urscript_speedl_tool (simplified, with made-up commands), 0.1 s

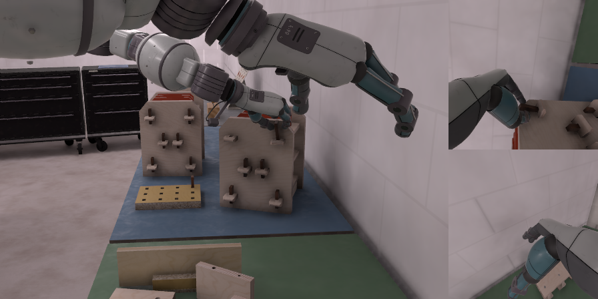R 159 109 584, 44 72 54, 77 0 -64, 119, tips 21 -14 152, 34 129 154, 9 130 155. L 149 282 1292, 37 63 68, -93 19 33, 9, tips 21 -37 153, 24 -78 155, 9 -56 89. Base. Camera 565, 0 26 96, 100 1 0

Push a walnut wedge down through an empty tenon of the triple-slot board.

right: speedl(in_tool([0.000, 0.000, 0.000, 0.00, 0.00, 0.00]), a=5)
right: rq_move(0)
right: set_thumb([0.000, 0.000, 0.000])
right: set_index([0.000, 0.000, 0.000])
right: set_middle([0.000, 0.000, 0.000])
left: speedl(in_tool([-0.002, -0.002, -0.012, 0.02, -0.23, 0.08]), a=5)
left: rq_move(237)
left: set_thumb([0.000, 0.000, 0.000])
left: set_index([0.000, 0.000, 0.000])
left: set_middle([0.000, 0.000, 0.000])
set_base([0.000, 0.000, 0.00])
